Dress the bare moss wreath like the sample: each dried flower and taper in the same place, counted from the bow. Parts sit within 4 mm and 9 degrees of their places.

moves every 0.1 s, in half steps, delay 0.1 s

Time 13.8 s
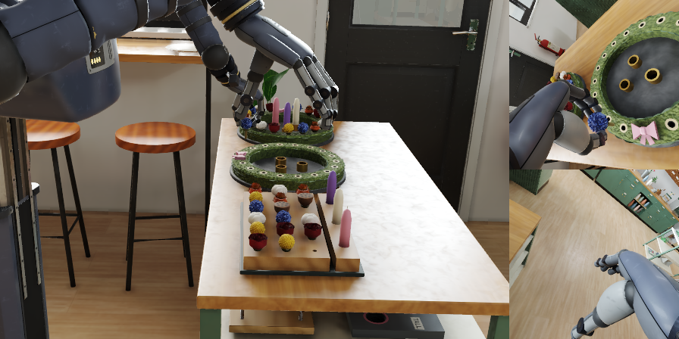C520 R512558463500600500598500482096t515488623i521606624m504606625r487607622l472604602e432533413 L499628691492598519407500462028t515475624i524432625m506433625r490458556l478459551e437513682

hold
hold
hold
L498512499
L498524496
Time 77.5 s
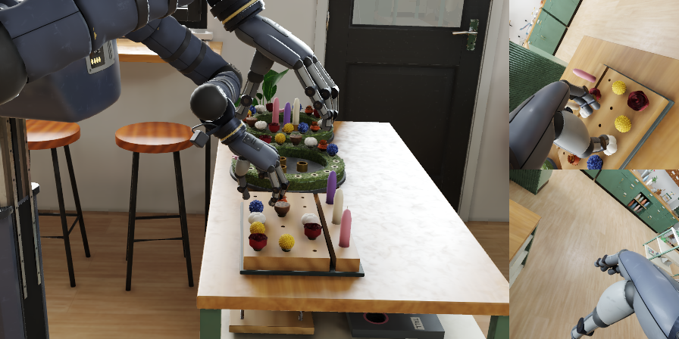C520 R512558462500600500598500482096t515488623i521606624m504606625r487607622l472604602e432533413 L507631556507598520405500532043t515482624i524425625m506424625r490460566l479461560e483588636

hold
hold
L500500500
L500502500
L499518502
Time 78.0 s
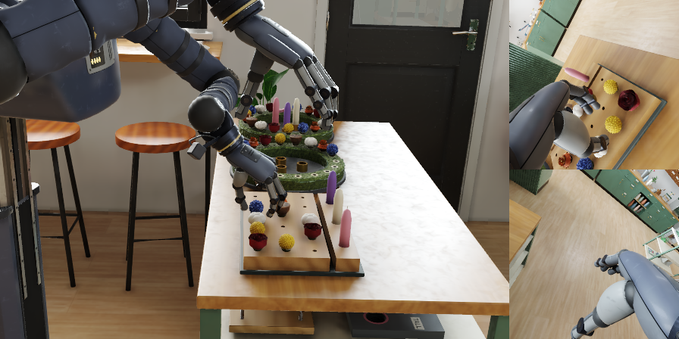C520 R512558462500600500598500482096t515488623i521606624m504606625r487607622l472604602e432533413 L506633556507598520405500532043t515482624i524425625m506424625r490460566l479461560e483589636

L501534503
L502542501
L500542500t500496500i500504500m500504500
L498532499t500495500m500505500e496504500
L500520500i500505500m500505500
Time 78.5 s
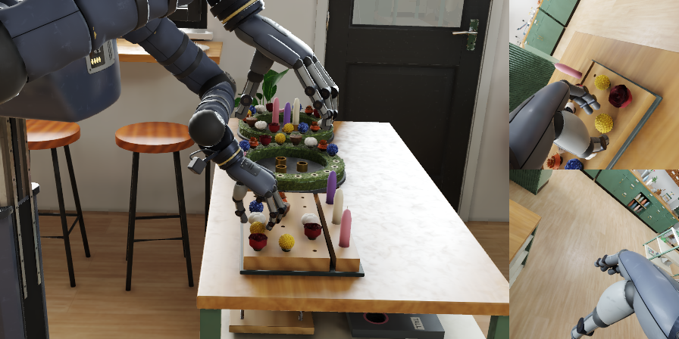C520 R512558462500600500598500482096t515488623i521606624m504606625r487607622l472604602e432533413 L506642556507598520405500532041t515481624i524426625m506425625r490460566l479461560e480591636

Lt500496500i500504500m500505500
Lt500496500i500504500m500505500
L500500500t500496500i500504500m500505500
Lt500499500i500504500m500502500
Lt499501500i500504500m500500499
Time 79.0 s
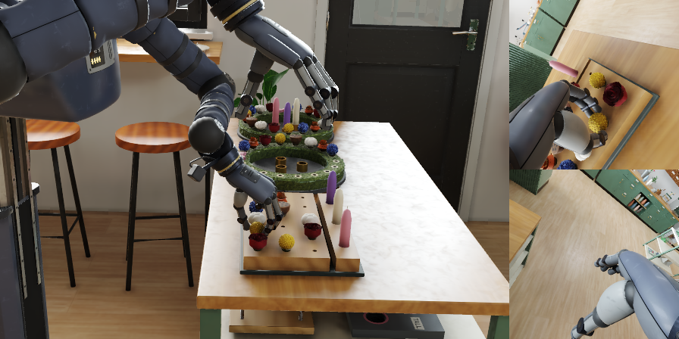C520 R512558462500600500598500482096t515488623i521606624m504606625r487607622l472604602e432533413 L506645556507598520405500532028t516475625i524433625m506433626r490460566l479461560e480591636

Lt500497499i499500500m500502499
L499498502t500492498i499501499m500504499r500500498l500500499
L499484502r500500497l500500497
L502466501i500502499
L501448503i500503500r500500497l501500497
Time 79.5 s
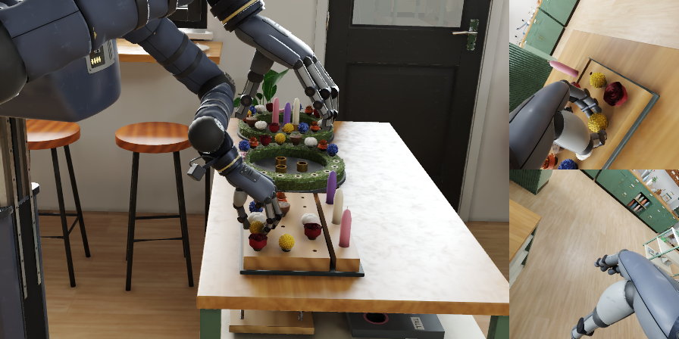C520 R512558462500600500598500482096t515488623i521606624m504606625r487607622l472604602e432533413 L506643556507598520405500532026t515474624i523433625m506433625r490460564l479461558e480591636

L504438509r500500497
L515430530500496500500l501499498
L527424556500494500500m500505498r500499498l500499498e512452547
L539430584500490500500t501493499r500499498e501438573
L550440604500486500500r500499498l500499498e484432586
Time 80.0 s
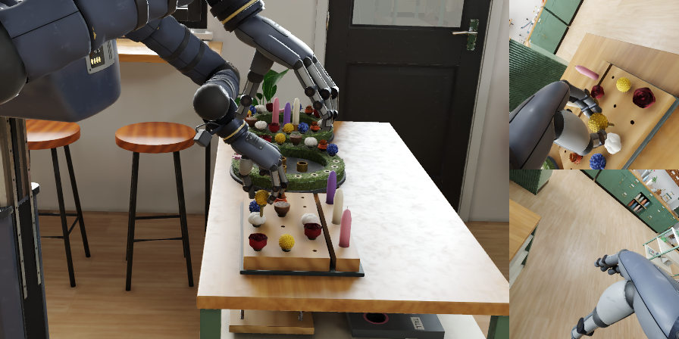C520 R512558462500600500598500482096t515488623i521606624m504606625r487607622l472604602e432533413 L510626562507598520405500530026t515474624i524434626m506433625r490460561l479460555e483584642

L555456614499484502500r500499498e467432590
L557470620500482500500e457432588
L557480620500478500500t500492499i499503499r500499499l500499499
L558486621502478501500t500491498r500499498
L560490622502478501500l500500499
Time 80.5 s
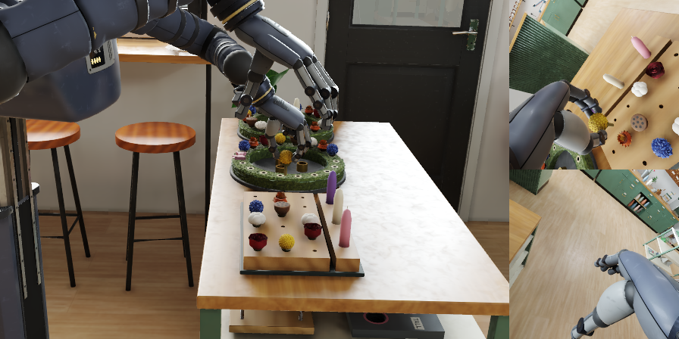C520 R512558463500600500598500482096t515488623i521606624m504606625r487607622l472604602e432533413 L524615593503598520401500514026t516474624i524434625m506434625r490459558l478459553e474566665

L560490622501476498500r500499499l500500499
L557492623501476498500
L557494623500476500500
L558496621500478500500
L558498621500478500500
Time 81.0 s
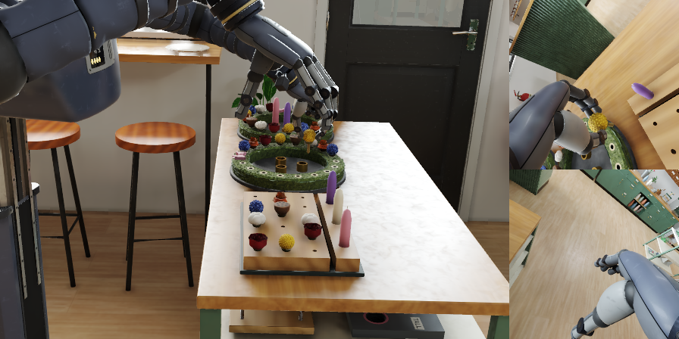C520 R512558463500600500598500482096t515488623i521606624m504606625r487607622l472604602e432533413 L539613626498598521400500492026t515474624i523434625m506434625r490457556l478458551e463554676

L558504621500478500500
L558510621501480498500e502490501
L557522620501482498500
L555534614501484498500
L548554599501486498500
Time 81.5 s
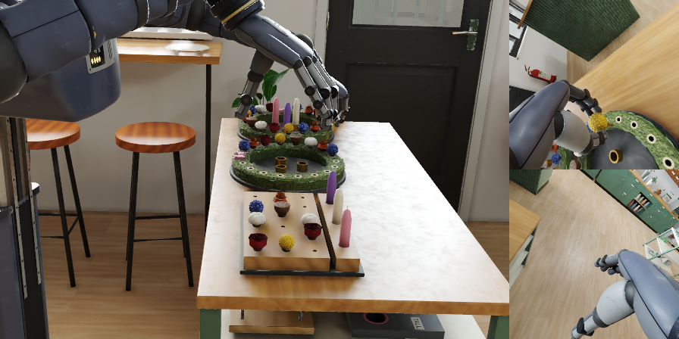C520 R512558462500600500598500482096t515488623i521606624m504606625r487607622l472604602e432533413 L555615659494598520404500473025t515474624i523434625m506434625r490457557l478458551e462550677

L539566579501490498500
L522564548
L510552522501498498500
L504530505
L501512498
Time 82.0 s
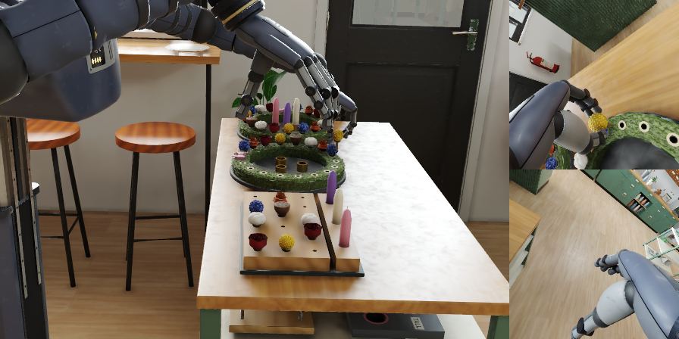C520 R512558463500600500598500482096t515488623i521606624m504606625r487607622l472604602e432533413 L563631678493598519406500466025t515474624i523434625m506434625r490457557l478458551e467559672

L499502497
hold
L500502500
L501512498
L500522496
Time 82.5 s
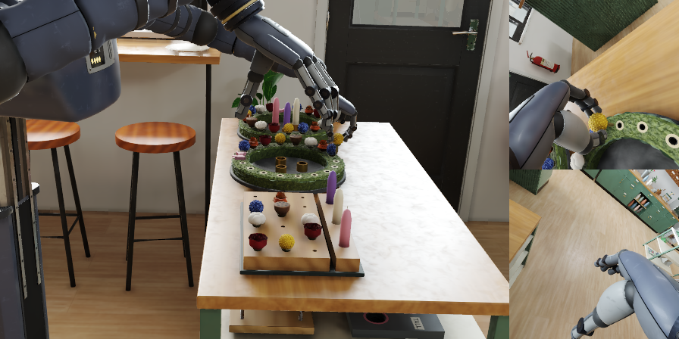C520 R512558462500600500598500482096t515488623i521606624m504606625r487607622l472604602e432533413 L563632678493598519406500466025t515474624i523434625m506434625r490457557l478458551e467559672

L499528497
L500530500
L500534500
L500534500t500494499i500503499m500504499r500500499
L499526502t500498500i500501500m500501500r500500499
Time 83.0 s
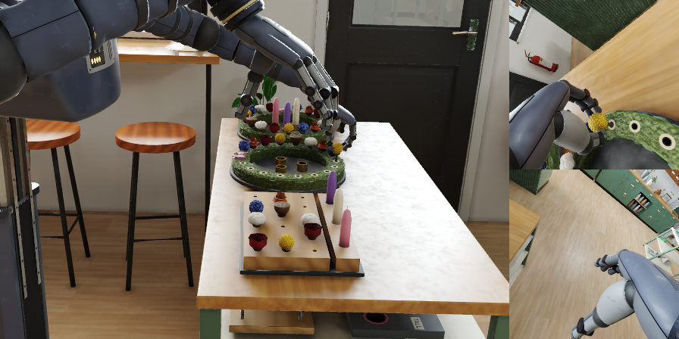C520 R512558462500600500598500482096t515488623i521606624m504606625r487607622l472604602e432533413 L563639677493598519406500466025t515474624i523434625m506434625r490457557l478458551e469562670

L500518500t500501500i500499500m500499500r500500501
Lt500502500i500497500m500498500r500500501
L498502499t500503500i500496500m500497500
Lt500504500i500496500m500496500
Lt500505500i500494500m500493500r500502503l501502502
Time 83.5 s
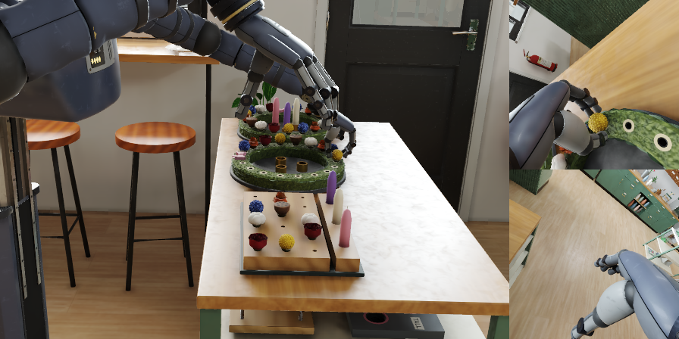C520 R512558462500600500598500482096t515488623i521606624m504606625r487607622l472604602e432533413 L563643677493598519406500466031t515477625i524431625m506431625r490457557l478458551e470564668

Li500495500r500503504l501503503
Lr500501506l500502505
L500496500r500500504
L500480500r500499503l501500503
L499460497r500500502l501500502
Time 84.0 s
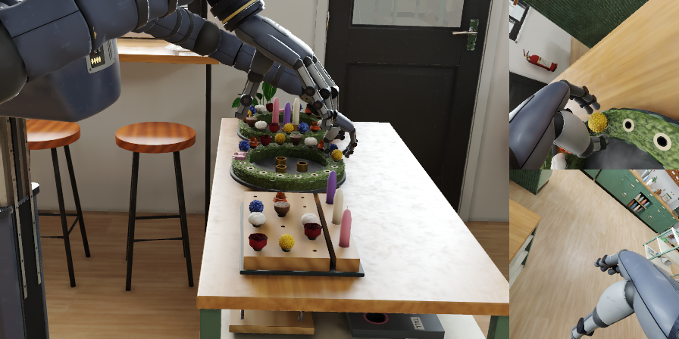C520 R512558462500600500598500482096t515488623i521606624m504606625r487607622l472604602e432533413 L563643677493598519406500466042t515481625i524425625m506424625r490460563l478461556e469564669

L497440486r500500502e491466518
L492428467500502500500l500500502
L484424437499506502500r500500501
L478428408499508502500t500502500i500498500m500498500
L475444390500510500500
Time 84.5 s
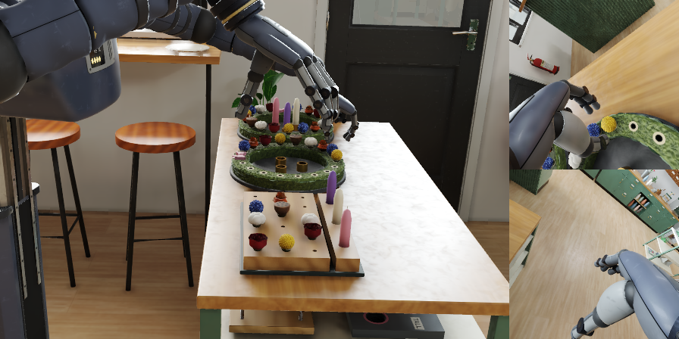C520 R512558463500600500598500482096t515488623i521606624m504606625r487607622l472604602e432533413 L562627670494598519405500468042t515482625i524425625m506424625r490459565l479461559e466557673

L472460379500514500500t500502500
L471472373499516502500
L469482372499516502500
L469488372500516500500e530518476
L469492372500518500500e536520470
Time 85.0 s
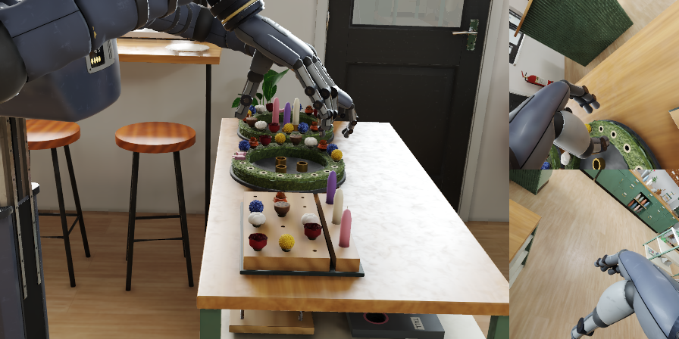C520 R512558462500600500598500482096t515488623i521606624m504606625r487607622l472604602e432533413 L554617638496598520402500480046t515484625i524423625m506422625r490459566l479461559e468557672

L470492370499518502500
L470496370499518502500
L470498370500518500500
L469500372500518500500
L469504372500518500500e549534429
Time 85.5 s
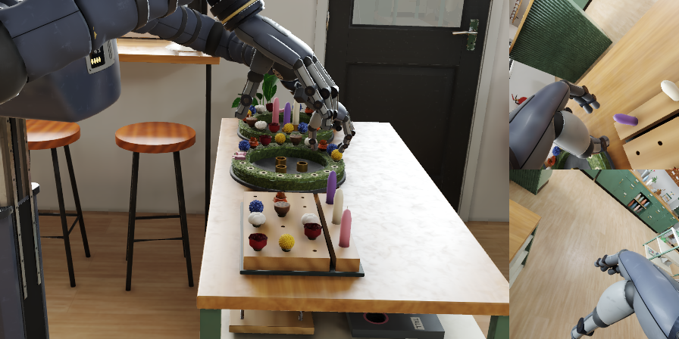C520 R512558462500600500598500482096t515488623i521606624m504606625r487607622l472604602e432533413 L546615603500598521400501496046t515484625i524423625m506422625r490459566l479461559e479565661

L469512372500516500500e549532422
L470522375499514502500
L471536380499512502500
L475554397500510500500
L479566418500508500500
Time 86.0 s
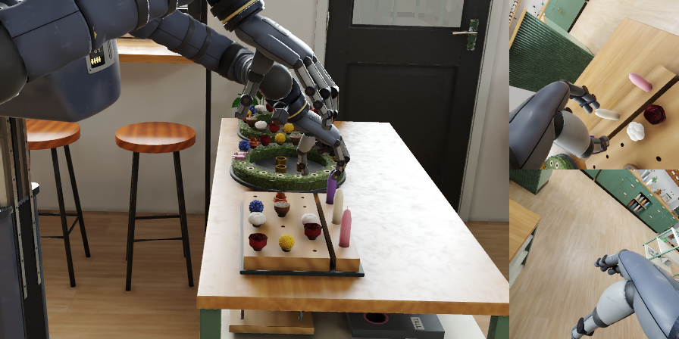C520 R512558462500600500598500482096t515488623i521606624m504606625r487607622l472604602e432533413 L539620569502598520401500510046t515484625i524423625m506422625r490459566l479461559e491576640

L487562448e501528456
L493550477500502500500
L499528495
L498510499
hold
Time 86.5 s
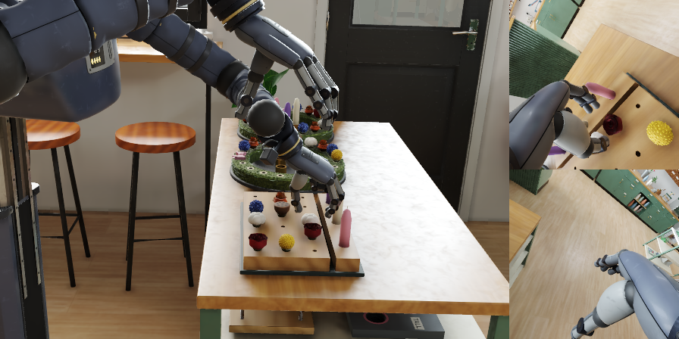C520 R512558462500600500598500482096t515488623i521606624m504606625r487607622l472604602e432533413 L536634556503598521401500514046t515484625i524423625m506422625r490459566l479461559e491583629

hold
L499516502
L501534503
L499542502
L500540500t500495500i500504500m500505500
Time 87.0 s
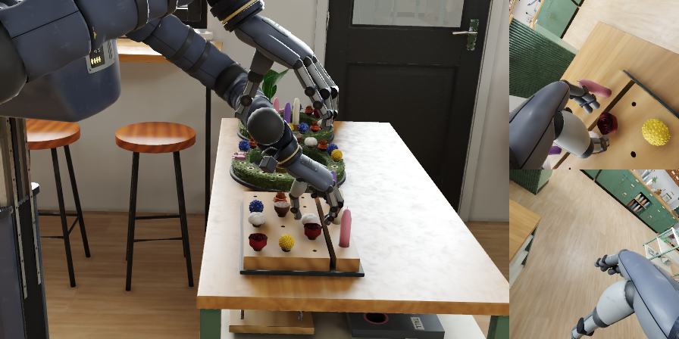C520 R512558462500600500598500482096t515488623i521606624m504606625r487607622l472604602e432533413 L535639556503598521401500514046t515484625i524423625m506422625r490459566l479461559e490584629

L500532500t500494500i500505500
L500520500i500505500m500505500
L500508500t500495500i500505500m500505500
Lt500496500i500505500m500505500
Lt500495500i500505500m500505500
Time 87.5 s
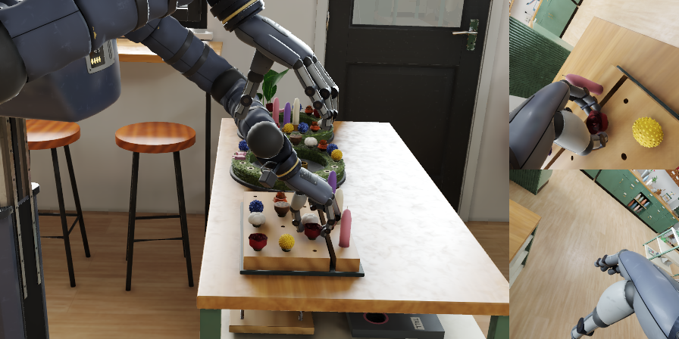C520 R512558462500600500598500482096t515488623i521606624m504606625r487607622l472604602e432533413 L536645556503598521401500514033t515477625i524430625m506430626r490459566l479461559e488587628

Lt500498499i500501499m500501499
Lt501493498i500502499m500502498r500500499l500500499
Lt501490497i499503499m500503498r500500497l501500497
L500498500t501491498
L500484500t500493499i499504499m500504499r499500497l501499497
L500466500r499500497l500500497
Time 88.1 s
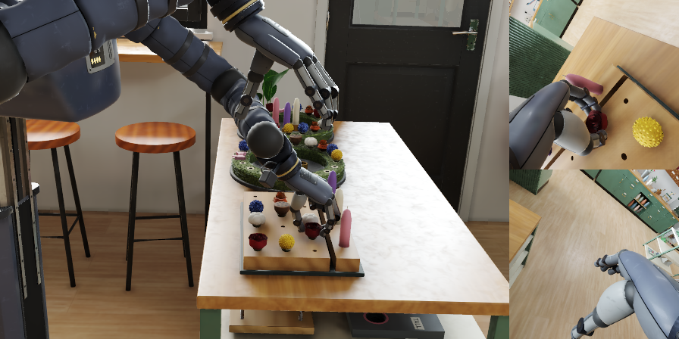C520 R512558462500600500598500482096t515488623i521606624m504606625r487607622l472604602e432533413 L535645556503598521401500514029t516474624i523430625m506431625r491459563l479461557e488587628

L499452502l500500498e513480510
L500442507i500504500r500499497l500500498e515474514
L506430529500498500500e510470529
L512422554500496500500t500493499r500499497l500499498e504464549
L518426583500492500500e495456567
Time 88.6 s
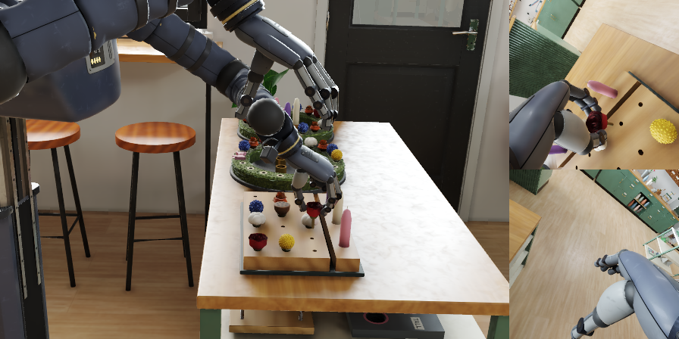C520 R512558462500600500598500482096t515488623i521606624m504606625r487607622l472604602e432533413 L536631559503598521401500514028t515474624i524432625m507432625r490459559l479461553e491582632

L522434604500490500500i500504499m500504500r500499498e484452581
L525446615500488500500i500505499m500505500l500499499e472452586
L526460620500486500500e464454583
L529472624499484502500t500492498r500499499l500499499e457456579
L529480627502484501500e453458572
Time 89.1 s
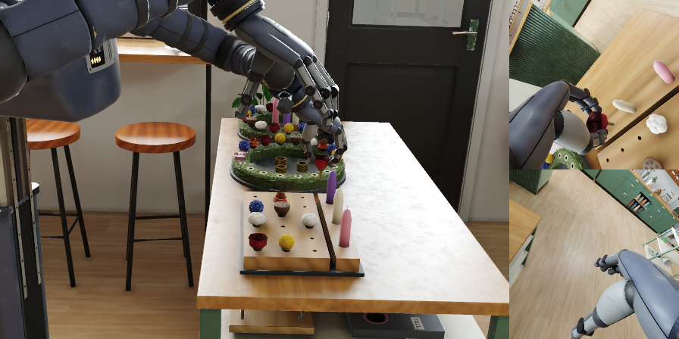C520 R512558463500600500598500482096t515488623i521606624m504606625r487607622l472604602e432533413 L542615586501598521400501504026t515474624i524433625m507433626r490458557l478459551e485569653

L529486627502484501500e453458563
L531492628500482500500e453460556
L532496626500482500500e456464546
L532502626500484500500
L532508626501484498500
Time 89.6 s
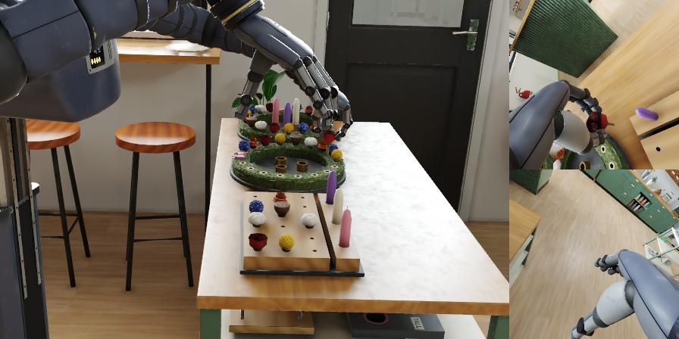C520 R512558463500600500598500482096t515488623i521606624m504606625r487607622l472604602e432533413 L549611621497598520401500488025t515473624i524433625m507433626r490457556l478459551e473558669

L532516626501484498500
L532528622500486500500
L531540616500488500500
L526556601501490498500t501493499m499505498
L520566580501492498500
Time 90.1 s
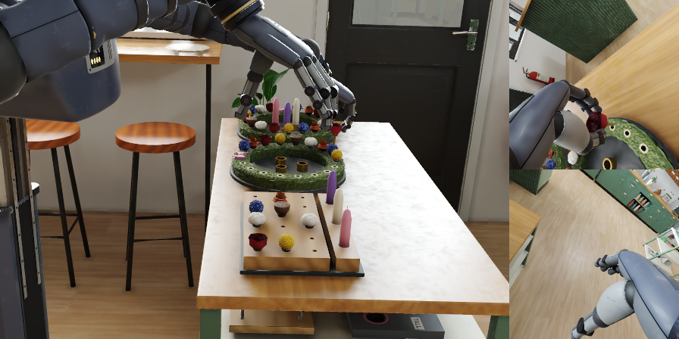C520 R512558463500600500598500482096t515488623i521606624m504606625r487607622l472604602e432533413 L558617654494598520403500475025t515473624i524433625m507433626r490457556l478459551e466554674

L512564547
L506552522
L501530505
hold
hold
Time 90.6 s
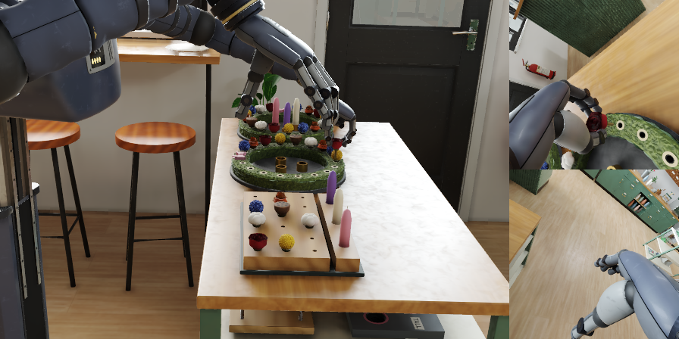C520 R512558463500600500598500482096t515488623i521606624m504606625r487607622l472604602e432533413 L561632666494598520404500472025t515473624i524434625m506433625r490457556l478459551e466559673

hold
L499512497
L499524497e508504495
L499530497
L501528498
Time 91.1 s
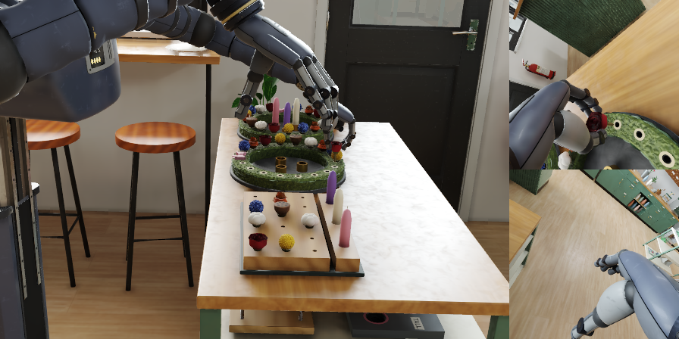C520 R512558463500600500598500482096t515488623i521606624m504606625r487607622l472604602e432533413 L561634666494598520404500472025t515473624i524434625m506433625r490457556l478459551e467560672

L500534500
L499534502t500494499m500503499
L499526502t500498500i500501500m500501500
L500516500t500501500i500499500m500499500
L500508500t500502500i500498500m500498500
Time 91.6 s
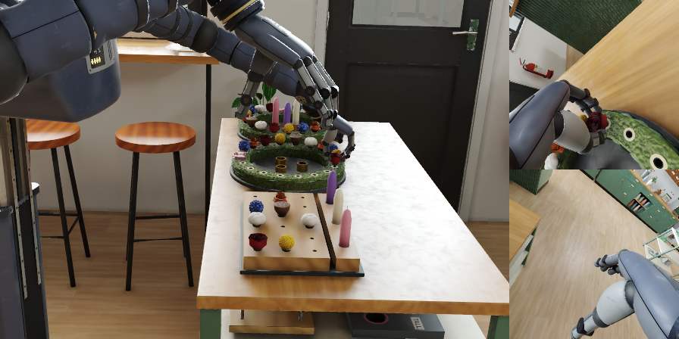C520 R512558463500600500598500482096t515488623i521606624m504606625r487607622l472604602e432533413 L561642666494598520404500472026t515474625i524434625m506433625r490457556l478459551e468563670

Lt500503500i500496500m500497500
Lt500504500i500495500m500496500
Lt500508500i500492500m500491500r500501502l500501504
Li500493500m500493500r500502506l500501503
Lr500501504l501502506
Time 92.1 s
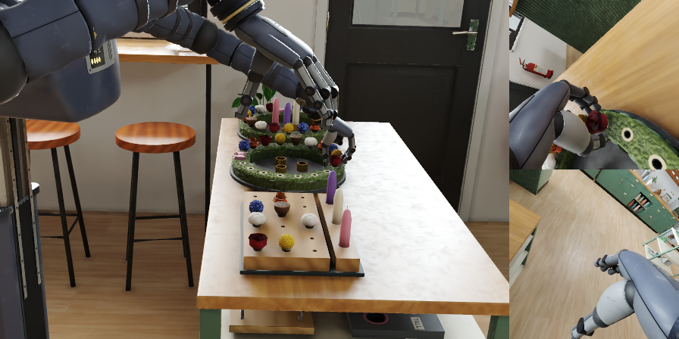C520 R512558462500600500598500482096t515488623i521606624m504606625r487607622l472604602e432533413 L561643666494598520404500472038t515479625i524427625m506427625r490457557l478459552e468564670

Ll501500503
L500496500r500500502l500500503
L500480500l500500502
L498458499r500500502
L495438485r500500502
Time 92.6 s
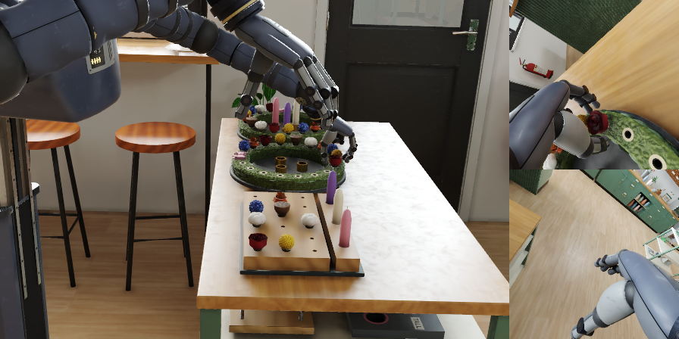C520 R512558463500600500598500482096t515488623i521606624m504606625r487607622l472604602e432533413 L561642666495598520404500472046t515484625i524422625m506423625r490459562l478460558e468563670

L488426465500502500500r500500502l501500501
L482424433500508500500r500500502
L475430406499512502500m500499500
L468446386499514502500r500501501
L467462376500518500500e518500490
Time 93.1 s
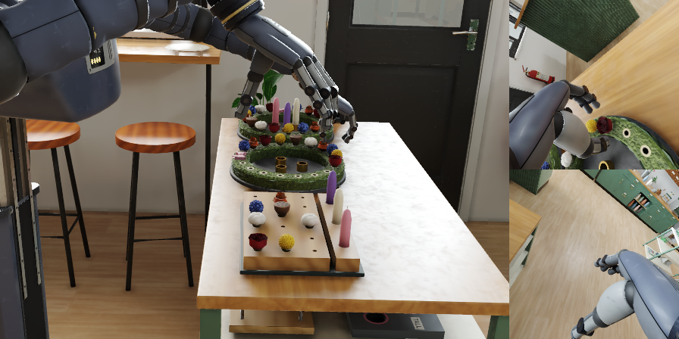C520 R512558463500600500598500482096t515488623i521606624m504606625r487607622l472604602e432533413 L557624653496598520403500477047t515484625i524422625m506423625r490459565l479460559e466556674

L466476370500520500500r500501501
L464484369499522502500
L464490369499522502500
L466494370500522500500
L464500369500522500500e545534452
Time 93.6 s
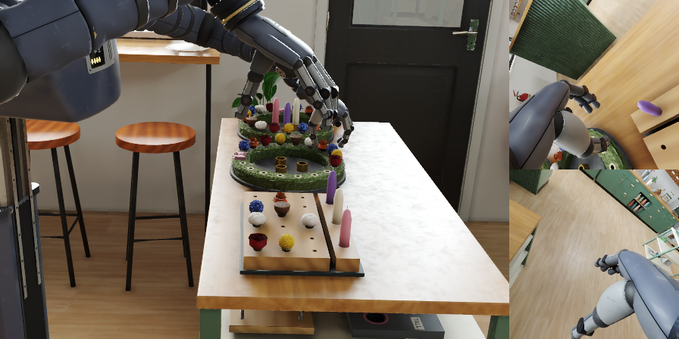C520 R512558463500600500598500482096t515488623i521606624m504606625r487607622l472604602e432533413 L548617618499598521400501495047t515484625i524422625m506422626r490460566l479460559e472560669

L463506371499520502500
L465518372499520502500
L466534377500518500500
L470552394500514500500
L476562416500510500500e520542440
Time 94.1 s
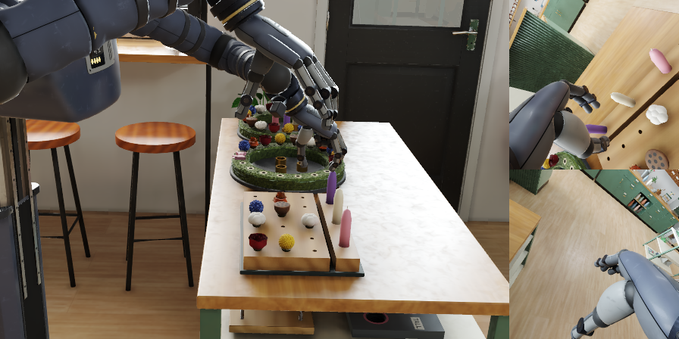C520 R512558462500600500598500482096t515488623i521606624m504606625r487607622l472604602e432533413 L538622580504598521401500515047t515484625i524422625m506422626r490460566l479460559e485575649

L485562447
L493550473
L496530491
L497510501500502500500
hold
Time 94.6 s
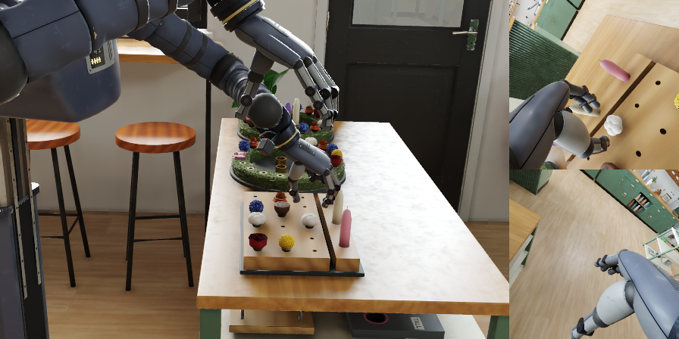C520 R512558462500600500598500482096t515488623i521606624m504606625r487607622l472604602e432533413 L535634570504598521402500518047t515484625i524422625m506422626r490460566l479460559e485581642

L500500500
L500502500
L500516500
L499532502
L499542502
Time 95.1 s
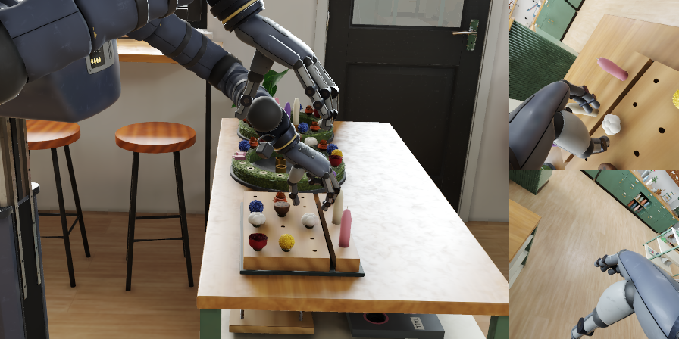C520 R512558462500600500598500482096t515488623i521606624m504606625r487607622l472604602e432533413 L535636570504598521402500519047t515484625i524422625m506422626r490460566l479460559e485581643

L499542502t500495500i500504500m500505500
L499532502i499505500
L500520500t500495500i500505500m500505500
L500510500t500495500i500505500m500505500
Lt500495500i500505500m500505500
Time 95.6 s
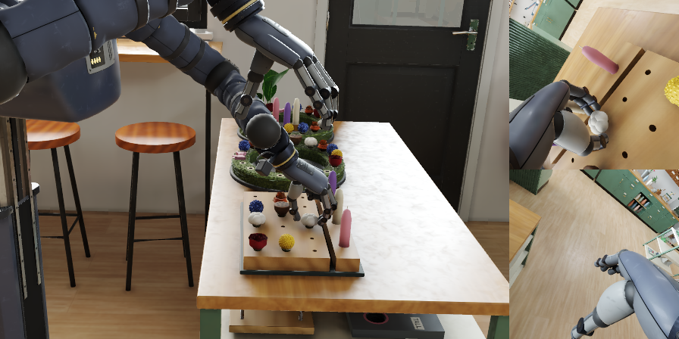C520 R512558462500600500598500482096t515488623i521606624m504606625r487607622l472604602e432533413 L535645570504598521402500519036t515479625i524428625m506427626r490460566l479460559e483585641

Lt500495500i500505500m500505500
Lt500497499i500501500m500501499
Lt500493498i499502499m500503498r500499498l500500499
Lt501490498i499504499m500504498r500500497l500500497
L500496500
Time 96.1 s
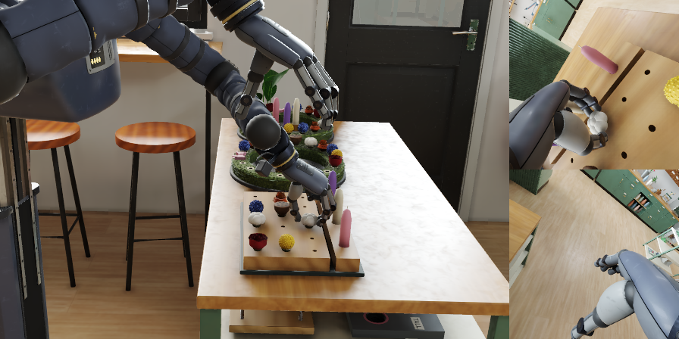C520 R512558462500600500598500482096t515488623i521606624m504606625r487607622l472604602e432533413 L535645570504598521402500519032t515477624i524430625m506430625r490460565l479460559e483585641

L500482500r500500497l501500498
L502466501r500500497l501499498
L501450503i499505499r500500497l501499498e513478510
L501440510e511472516
L503430530500498500500t500492498r500500497l500500498e505464531
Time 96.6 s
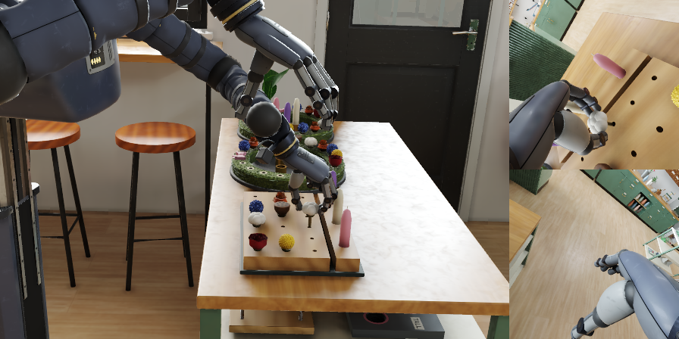C520 R512558462500600500598500482096t515488623i521606624m504606625r487607622l472604602e432533413 L535637571504598521402500519032t516476625i524430625m506430625r491460561l479459555e484582643

L508424553
L515430584499498502500r499499497l500500498
L522442608499496502500
L528456621500494500500
L531468628500494500500r500499499l500499499
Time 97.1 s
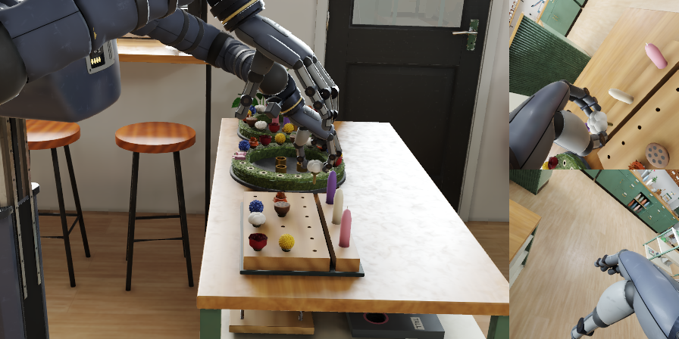C520 R512558462500600500598500482096t515488623i521606624m504606625r487607622l472604602e432533413 L539619591504598520401500516032t515476624i524430625m506430625r490459557l479459552e480570657

L531480628500494500500e446438568
L533488629500494500500e447440557
L532496631500494500500r500498499
L532504631500494500500
L531516628500494500500
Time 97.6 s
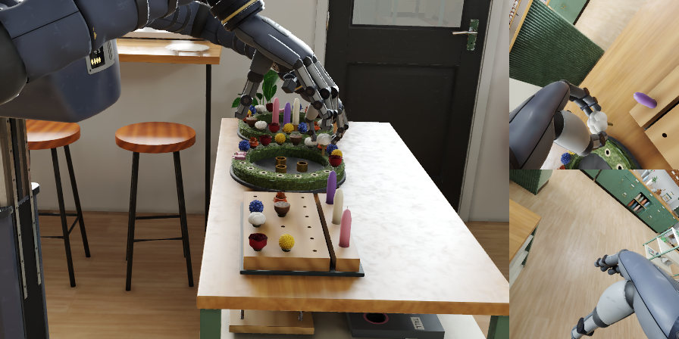C520 R512558462500600500598500482096t515488623i521606624m504606625r487607622l472604602e432533413 L548616630502598520401500510032t515476624i524430625m506430625r490457556l478458551e464553676

L530528622500494500500
L525548606
L520560584501498498500
L513560552
L506550525
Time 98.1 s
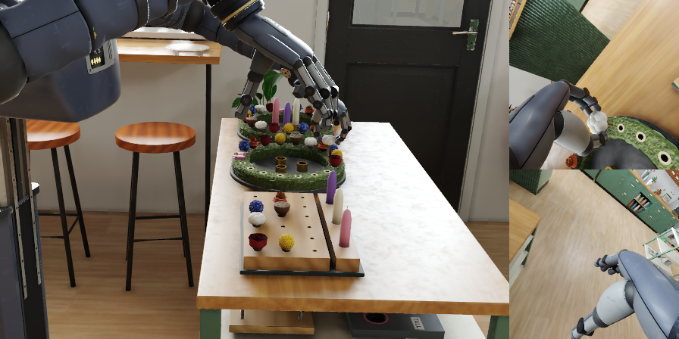C520 R512558463500600500598500482096t515488623i521606624m504606625r487607622l472604602e432533413 L554627654501598520400500507032t515476624i524430625m506430625r490457556l478458551e460551678

L502530508
hold
hold
hold
L498512499
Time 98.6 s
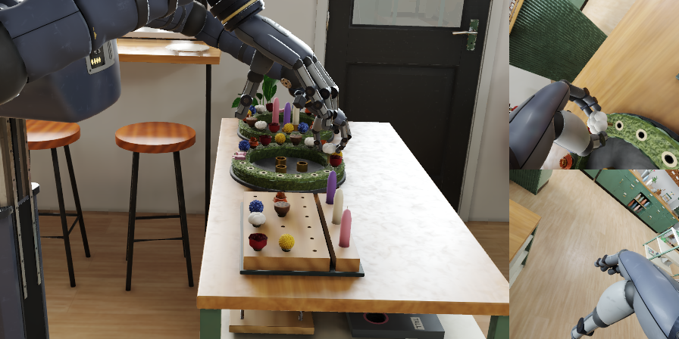C520 R512558462500600500598500482096t515488623i521606624m504606625r487607622l472604602e432533413 L554632656502598521400500507032t515476624i524430625m506430625r490457556l478458551e461554677

L499524497
L499530497
L501530498
L498534499
L499534502t500494499i500504499m500503499
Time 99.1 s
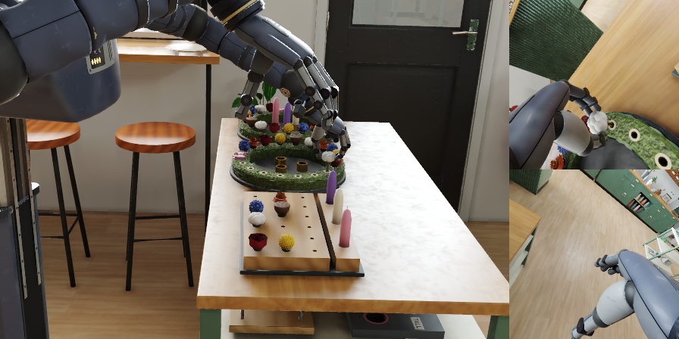C520 R512558462500600500598500482096t515488623i521606624m504606625r487607622l472604602e432533413 L554639656502598521400500507032t515476624i524430625m506430625r490457556l478458551e462557676

L499526502t500498500i500501500m500501500
L500518500t500501500i500499500m500499500
Lt500502500i500497500m500498500
Lt500503500i500496500m500496500
Lt500504500i500496500m500495500
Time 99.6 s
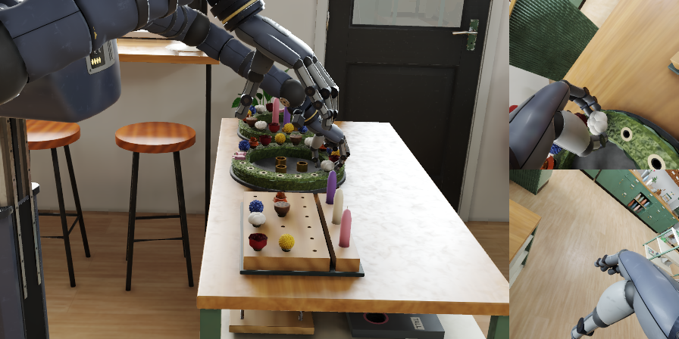C520 R512558462500600500598500482096t515488623i521606624m504606625r487607622l472604602e432533413 L554644656502598521400500507037t515479624i524427625m506428625r490457556l478458551e463560674

Lt500505500i500495500m500495500r500502504l500501501
Lt500504500m500496500r500501504l501502505
Lr500502507l500501504
L500496500l500501503
L500480500r500500503l500500502
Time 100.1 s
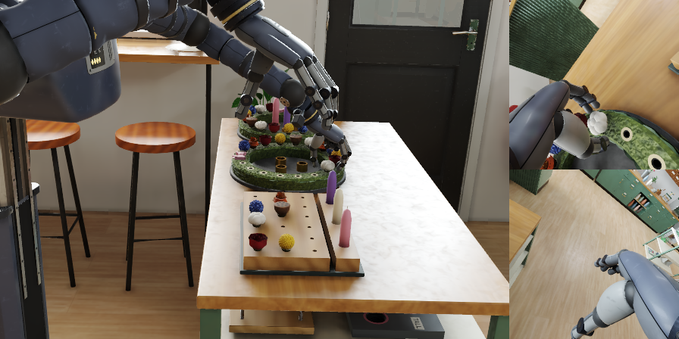C520 R512558463500600500598500482096t515488623i521606624m504606625r487607622l472604602e432533413 L554644656502598521400500507047t515484624i524422625m506422625r490459562l478460555e463560674

L498460499r500500502
L494442487r500500502l500500502
L485430470499502502500e489462514
L473424444500508500500r500500502l500500502
L461430421502512501500
